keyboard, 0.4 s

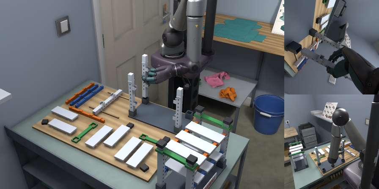R 1 786 1347, -84 20 51, -52 0 -85, 15, tips 16 31 124, 24 61 125, 6 61 125, -10 43 56, -22 41 51. Base. Camera 969, -1 55 83, 100 2 0

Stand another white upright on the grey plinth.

> f19 i1 q1 x15
